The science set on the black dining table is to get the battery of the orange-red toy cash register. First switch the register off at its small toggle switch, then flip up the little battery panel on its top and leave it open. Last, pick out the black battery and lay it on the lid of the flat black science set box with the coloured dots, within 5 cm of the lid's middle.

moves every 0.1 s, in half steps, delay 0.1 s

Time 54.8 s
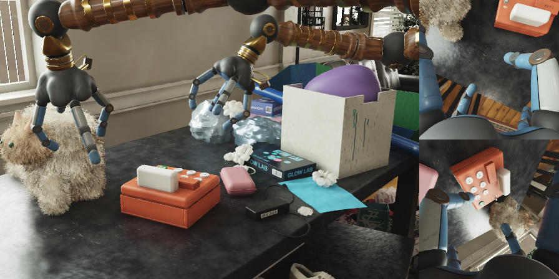C517 R498574558447583483416447506089t500446679i645500658m500554679r356500659e641532583 L419574505505597525587483546090t500555679i645500659m501445678r355500659e518491472

R447524470518470499500i503500497
R449524470516470499500
R449526470518470497500
R447526470518470497500
R447526468518468499500
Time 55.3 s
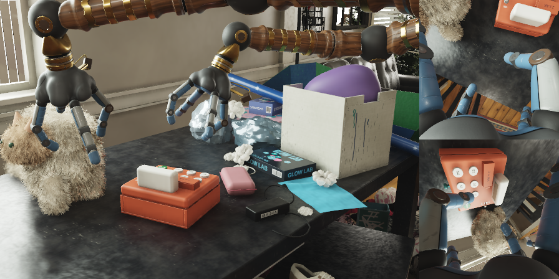C517 R483581550454587482418450472089t500446679i644500660m500554679r356500659e622527575 L419574505505597525587483546090t500555679i645500659m501445678r355500659e518490472

R449526470518468499500e426478451
R453522474516472499500e428478449
R459518478514478499500e438482451
R473514481510484500500
R490506492
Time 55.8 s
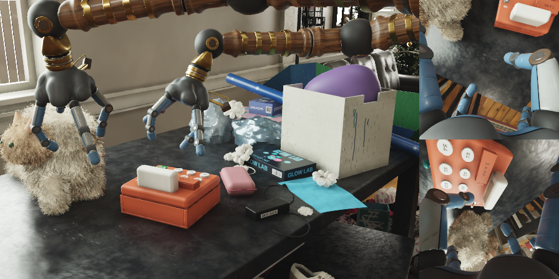C517 R469588543461590483429458443089t500446679i644500660m500554679r356500659e602522561 L419574505505597525587483546090t500555679i645500659m501445678r355500659e518490473

hold
R506500502
hold
hold
hold
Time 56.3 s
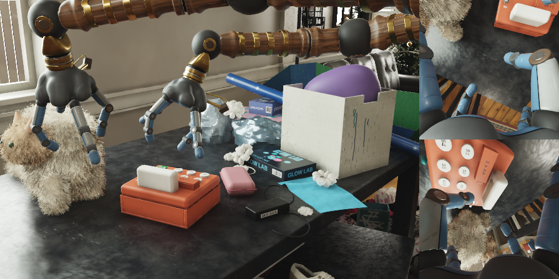C517 R469588543460590483429458443089t500446679i644500660m500554679r356500659e602522561 L419574505505597525587483546090t500555679i645500659m501445678r355500659e518490472

L506498500
R506500500 L508498502
R506500500
hold
hold
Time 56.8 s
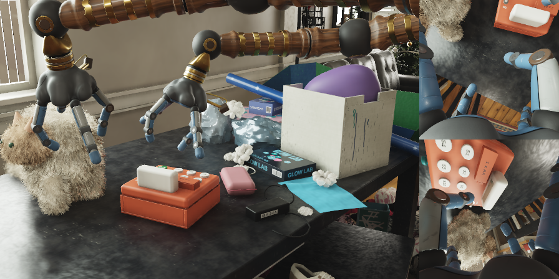C517 R469588543460590483429458443089t500446679i644500660m500554679r356500659e602522561 L419574506505597525587483546090t500555679i645500659m501445678r355500659e519490473

R492516492504492500500
R479532485508486500500
R467544479512480497500
R463550478514478497500
R467546477512480499500
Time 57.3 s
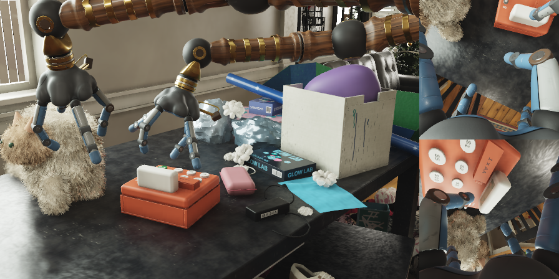C517 R462597539464592484438464430089t500446679i644500660m500554679r356500659e593523550 L419574506505597525587483546090t500555679i645500659m501445678r355500659e519490473

R475538483510484500500
R490520492
R500506498504498502500
R506500504502500502500
hold
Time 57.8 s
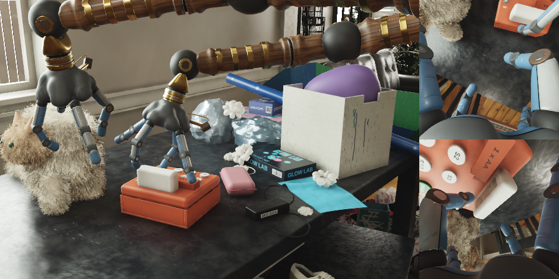C517 R458602537465593486444468424089t500446679i644500660m500554679r356500659e587523542 L419574505505597525587483546090t500555679i645500659m501445678r355500659e519490473

hold
hold
R504498496
hold
hold
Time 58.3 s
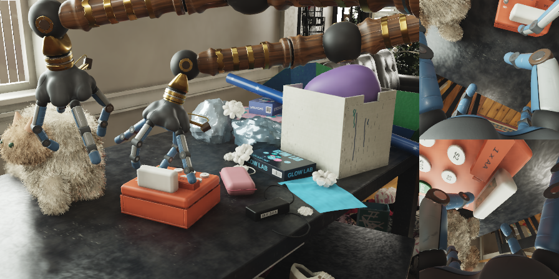C517 R458602536465593486444468424089t500446679i644500660m500554679r356500659e587523542 L419574505505597525587483546090t500555679i645500659m501445678r355500659e519490473

hold
R508516500
R510534498
R512540497
R512532497
R514520495
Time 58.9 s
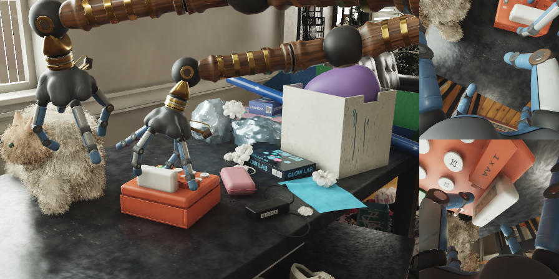C517 R459608536465593486444468424089t500446679i644500660m500554679r356500659e588526541 L419574505505597525587483546090t500555679i645500659m501445678r355500659e519490473

R518508493e504500508
R518500493 Le489498488
R516496495
R514492495
R512488493t500499500
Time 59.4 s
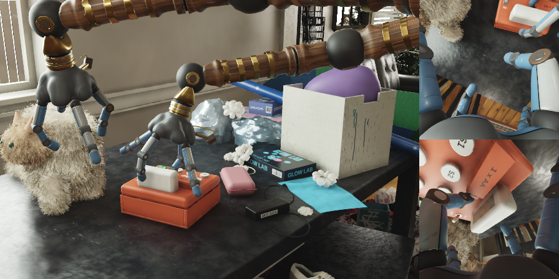C517 R462610535465593486444468424088t500446679i644500660m500554679r356500659e591528546 L419574506505597525587483546090t500555679i645500659m501445678r355500659e519490473

R512480491
R514474489t500498500
R519466487
R525462485
R531458483
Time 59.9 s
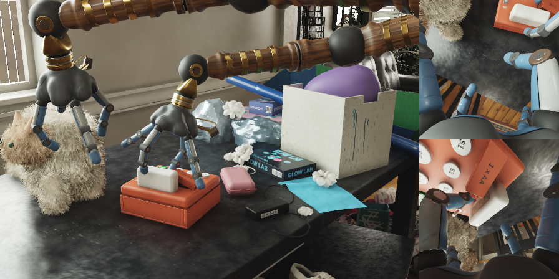C517 R464604534465593487444468423089t500446679i644500660m500554679r356500659e593526550 L419574505505597525587483546090t500555679i645500659m501445678r355500659e519490473

R539456478e521482533
R545460474e526484535
R549466474e527490533
R551478474e527496529
R551486474
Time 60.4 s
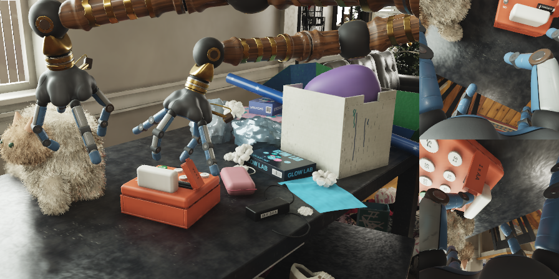C517 R476592527465593487444468424090t500445679i644500660m500554679r356500659e604522562 L419574505506597525587483546090t500555679i645500659m501445678r355500659e519490473

R545494476t500501500
R539500480t500501500
R529502485
R520502489
R512502493t500499500
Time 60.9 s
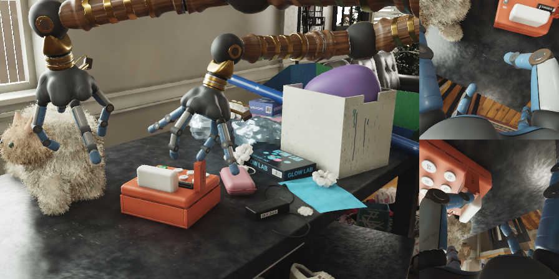C517 R485591522465593487444468424089t500446679i644500660m500554679r356500659e609524567 L419574506505597525587483546090t500555679i645500659m501445678r355500659e519490473

hold
hold
hold
hold
hold
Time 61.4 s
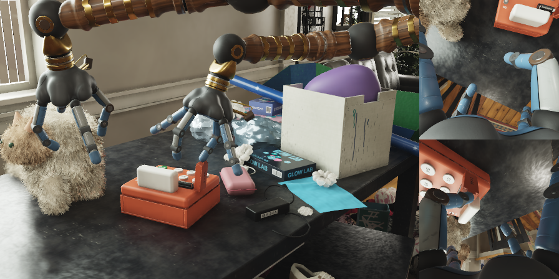C517 R486591521465593486444468424090t500445679i644500660m500554679r356500659e609524567 L419574506505597525587483546090t500555679i645500659m501445678r355500659e519490473

R502500502
hold
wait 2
R490498508t500506500i502500498m500494500r498500498
R481498519504498498500t500511498m500489496
R481510523508492494500t500512495m500488494e467478477
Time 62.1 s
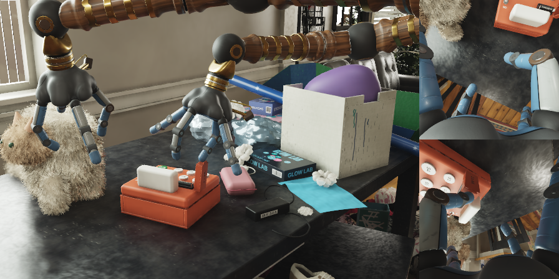C517 R485591522465593486444468424088t500446679i644500660m500553679r356500660e609524566 L419574505505597525587483546090t500555679i645500659m501445678r355500659e519490473

R489524525512488491500t500511491m500489491
R495530526516488491500t500510489m500489488
R501534524516488491500t500512489m500488490
R503536522516486491500t500511493m500489494
R505536522516486491500m500489497
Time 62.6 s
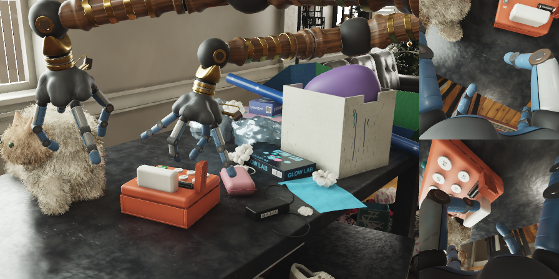C517 R482598530475597494451482415046t500467665i643500661m500533665r357500660e600521560 L419574505505597525587483546090t500555679i645500659m501445678r355500659e519490473

R503536522518488491500t500504499m500489499
R503536522516488489500t500502499m500488499
R503540518514490491500t500503500m500495500
R503542514510492496500t500504500m500495500e477506473
R504536508506496498500t500504500
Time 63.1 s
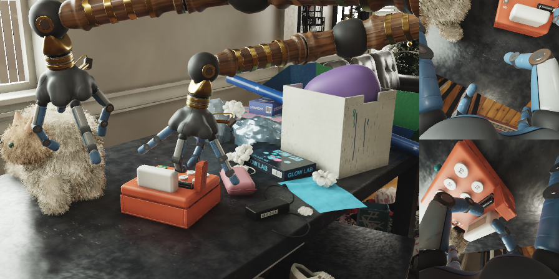C517 R482608536483598504460497409026t500473663i643500661m500519663r357500660e596522554 L419574505505597525587483546090t500555679i645500659m501445678r355500659e519490473

R504524504t500506500m500498500
R504512500502500500500t500505500
Rt500505500
Rt500501499m500498498
Rt500502498i501500499m500495497r500500499
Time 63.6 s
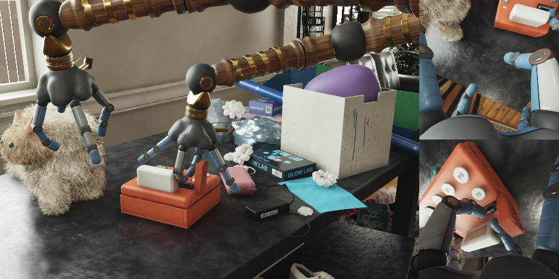C517 R482614537484599507462500408016t500481663i643500661m500517663r357500660e594523552 L419574505505597525587483546090t500555679i645500659m501445678r355500659e519490473

R504502500t500502500i505500496m500499500r496500496
R504512500m500501501
R504520502i504500496r495500496
R504524500i501500499r495500496
R504522500
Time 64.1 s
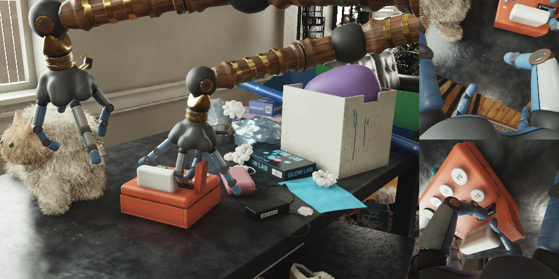C517 R482616537484599507461500408013t500483663i646500657m500516663r356500660e594525551 L419574505505597525587483546090t500555679i645500659m501445678r355500659e519490473

R504514500r499500499
Rr499500499
Rt500499501m500501501
Rr498500498
Rt500502501m500499501
Rt500504501m500496501
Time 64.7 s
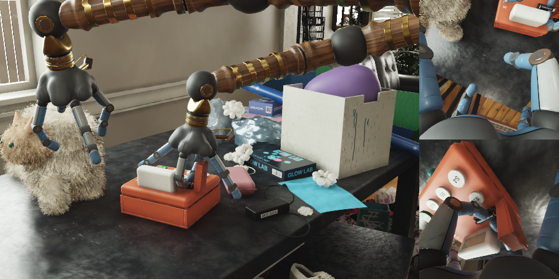C517 R482618537484599507462500408012t500484662i646500657m500516662r356500659e594526550 L419574505505597525587483546090t500555679i645500659m501445678r355500659e519490473

Rr498500498
Rt500498501m500496501
Rt500501499i499500501m500498498r498500498
R502506500t500503497i495500504m500495496r501500501
R504504502t500506496i493500506m500494495r505500504
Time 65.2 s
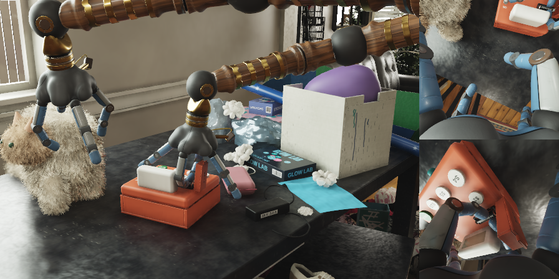C517 R482618537484599507461500408008t500486662i645500659m500513662r357500660e594526550 L419574505505597525587483546090t500555679i645500659m501445678r355500659e519490473

Ri492500506r508500507
Ri492500506m500493495r509500507
Ri492500506r508500506
Ri492500505r508500505
Ri492500505
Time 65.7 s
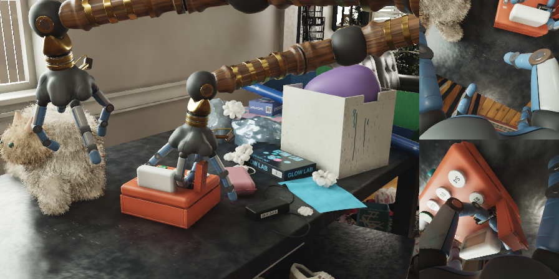C517 R482618537484599507461500408007t500486662i634500667m500513662r367500668e594526551 L419574505505597525587483546090t500555679i645500659m501445678r355500659e519490473

R502496500i492500505r505500503
R502488500i492500505m499493495r506500504
R502480498i491500505r507500504
R504472498500500502500i492500504r505500502
R506456500500498508500
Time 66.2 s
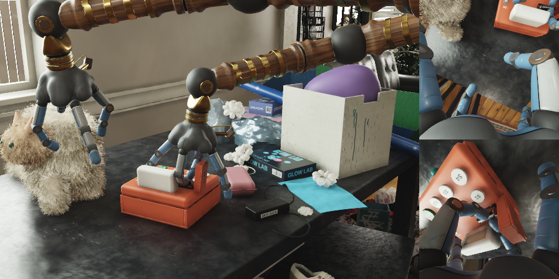C517 R482615537484599507461500408007t500487662i622500674m501513662r377500674e594525551 L419574506505597525587483546090t500555679i645500659m501445678r355500659e519490473

R506438504503498514500i495500502r502500501
R515424511505500522500r505500502e543468558
R523420519505500530500e561470571
R527434527505498530500e569484567
R527456527505498526500e560494551
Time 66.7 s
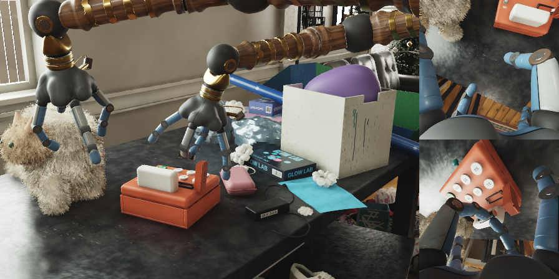C517 R485597540465593511462497407007t500487662i616500677m500513662r383500677e605519565 L419574506506597525587483546090t500555679i645500659m501445678r355500659e519490473

R517480515503500516500
R506494504 L502500498
hold
hold
hold
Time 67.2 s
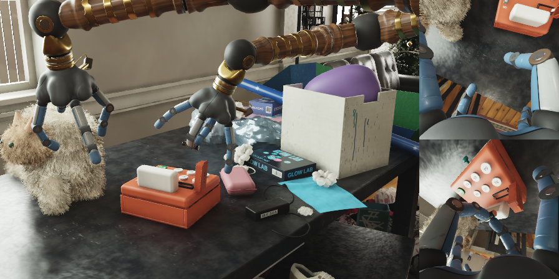C517 R487592543456589512463495407007t500487662i616500677m500513662r384500677e614518573 L419574505505597525587483546090t500555679i645500659m501445678r355500659e519490473

R506502506500502500500
R511504518498506500500e502494504
R518508535496514500500e506486510
R524510553494522500500e515480515
R533514571492528500500e523476521
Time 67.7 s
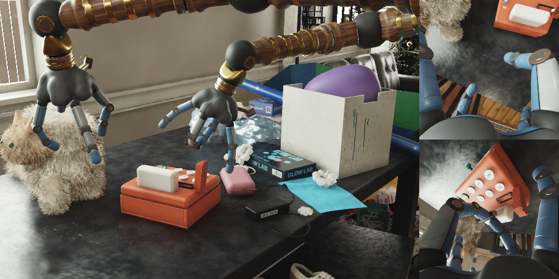C517 R490594550458590514454492412007t500487662i616500677m500513662r384500677e617515576 L419574505505597525587483546090t500555679i645500659m501445678r355500659e519490473

R544518586490534500500e533474527
R554522600488540503500e539468530
R565524611488546505500e550464534
R577524619488550505500e554464534
R587528620488550505500e555466532
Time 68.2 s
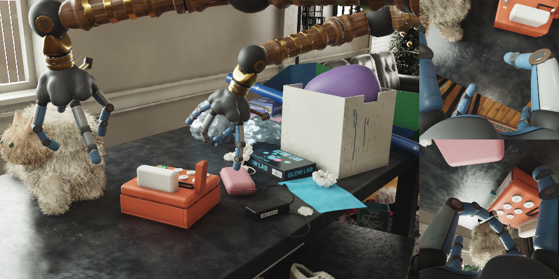C517 R506600579462590521423482438007t500487662i616500677m500513662r384500677e631507585 L419574505505597525587483546090t500555679i645500659m501445678r355500659e519490473

R593526620490550506500e557464529
R599526616490550508500e561462527
R603524608490548508500e559464523
R603522600492546508500e557470519
R598520588494542506500e555478516
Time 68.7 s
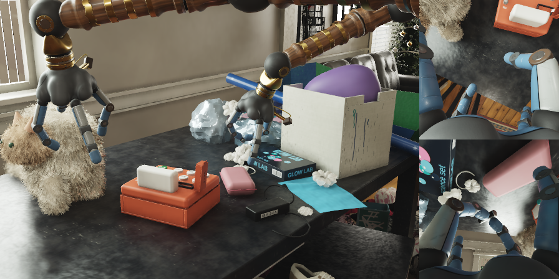C517 R532607610467590529406471481007t500487662i616500677m500513662r384500677e650497593 L419574506505597525587483546090t500555679i645500659m501445678r355500659e519490473

R591518576496538506500e543476512
R581512564496534506500e538478508
R570510551498528504500e532484507
R558510537498522502500e520486503 Le489504488
R541508526500514502500e514488501
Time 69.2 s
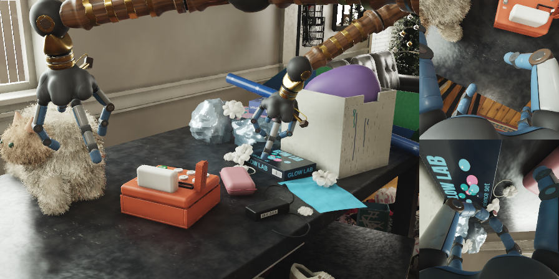C517 R552610627471589535406466509007t500487662i616500677m500513662r384500677e660493595 L420574506505597525587483546090t500555679i645500659m501445678r355500659e519489473

R527504513500508502500e506494502
R512498505500504500500e498496498 Le492504490
Re490500498
hold
R498496500
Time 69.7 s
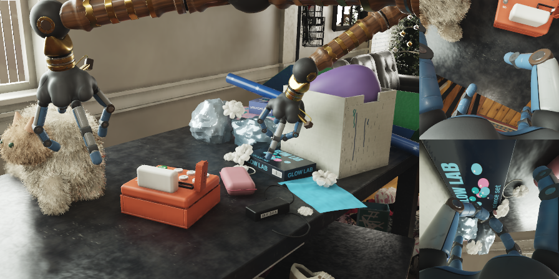C517 R557611630472589536407465515007t500487662i616500677m500513662r384500677e664491596 L420574506505597525587483546090t500555679i645500659m501445678r355500659e519490473

hold
R500514498496502496500
R500532500489502488500
R498548502485502483500m498493495r501500500
R496556502483504479500e437546487
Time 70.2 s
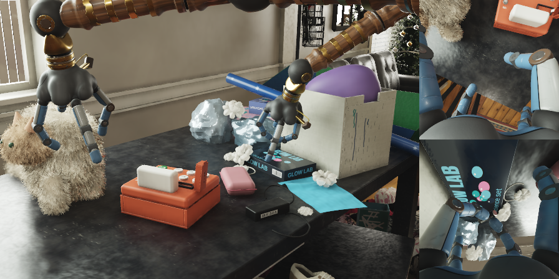C517 R557616630478592532406471517007t500487662i616500677m500513662r384500677e660493595 L420574506505597525587483546090t500555679i645500659m501445678r355500659e519489473

R496556500483504481500e437552485
R496552498485502485500e445550482
R500540500492502490500
R502526498
R504514498500500498500
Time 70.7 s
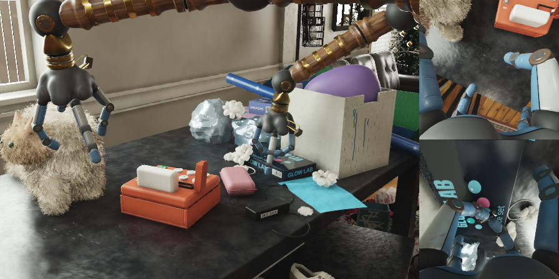C517 R556630631492598520403487522007t500487662i616500677m499513662r385500677e648505591 L419574506505597525587483546090t500555679i645500659m501445678r355500659e519489473

hold
hold
Rt500504498m499495497
Rt500502499i502500499m499497498r497500499
R500500496i506500497m500497498r493500497
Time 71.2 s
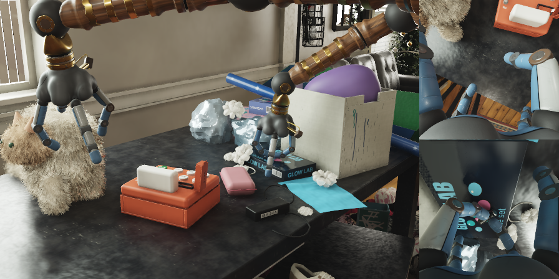C517 R557631631492598520403488522007t500487663i616500677m499514663r385500677e647506591 L419574506505597525587483546090t500555679i645500659m501445678r355500659e519489473

R498500496i509500496r491500496
Ri509500496r491500496
Ri507500497r494500497
hold
Ri502500499r498500498
Rt500501499m500498498r499500499
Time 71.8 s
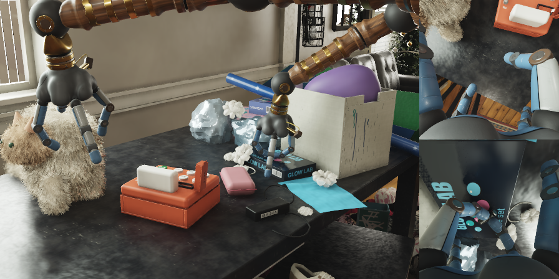C517 R556631630492598520403488522007t500487663i627500671m499514663r374500672e647506591 L419574506505597525587483546090t500555679i645500659m501445678r355500659e519489473

Rt500501500i499500500m500499500r500500501
R502496498t500499500m500501500r501500501
R502492498t500498500m500502500
R500484496t500497500m500503500
R500466496t500494500i507500496m500506500r493500496
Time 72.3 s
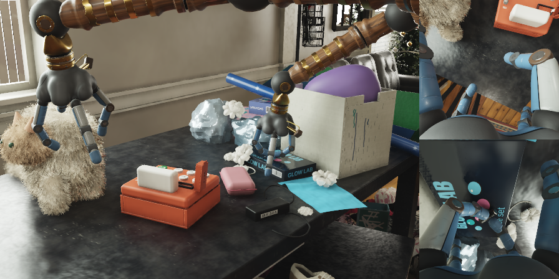C517 R556629630492598520403488522010t500485663i626500672m499515662r375500672e647505592 L419574506505597525587483546090t500555679i645500659m501445678r355500659e519489473

R500446490502500504500t500489500i512500492m501511500r487500491e510458506
R501434472508498510500t500485500i514500490m501515500r485500489
R500434452513498515500t500484503i512500491m501518505r487500490
R499446438515498521500t500484510i509500493m500519513r491500493
R499460434517496523500t500486514m500514513r495500496
